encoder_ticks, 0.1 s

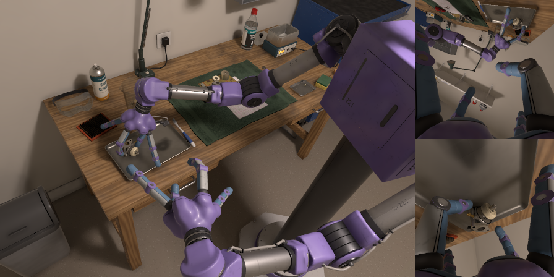R joints 34 15 63 55 -93 -21, 765 -353 44, 37 21 -91, 66 62 41, 82, tips 0 -51 179, 139 0 163, 0 51 179, -145 0 158. L joints 37 2 75 -139 123 42, 647 14 329, -9 -98 -19, 46 13 -88, 76, tips 0 48 179, 145 0 159, 0 -48 179, -146 0 157. Camera 782 438 993, -27 -61 -75, -95 30 10
2440,2217,2769,2673,986,1808,82,0,-51,179,139,0,163,0,51,179,-145,0,158,2467,2071,2906,466,3450,2521,76,0,48,179,145,0,159,0,-48,179,-146,0,157

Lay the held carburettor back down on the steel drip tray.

2434,2222,2784,2681,976,1816,100,0,-60,179,146,0,157,0,60,179,-146,0,158,2467,2071,2906,466,3449,2521,76,0,47,179,147,0,157,0,-48,179,-146,0,158
